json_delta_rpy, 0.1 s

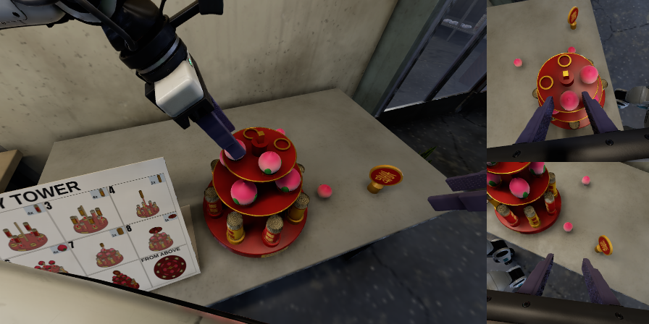R 393 -295 247, 31 33 -89, 72 -69 -1, 58. L 405 93 287, 23 -39 -89, -86 -50 0, 57. Base. Head 12 50. Camera 145 16 542, 63 13 -77, 21 -98 0

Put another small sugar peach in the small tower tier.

{"right": {"position": {"x": 10.9, "y": 12.4, "z": -12.0}, "rotation": {"roll": 0.0, "pitch": 0.0, "yaw": 2.5}}, "left": {"position": {"x": -1.1, "y": 18.7, "z": 8.0}}}
